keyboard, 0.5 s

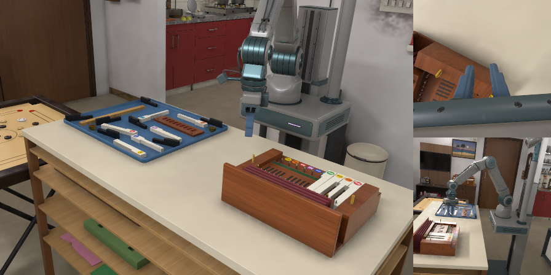R 139 409 1018, 0 100 -2, 15 2 99, 23. Base. Camera 551, 2 39 92, 100 -4 0

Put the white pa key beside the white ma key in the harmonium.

> a85 f11 w107 e31
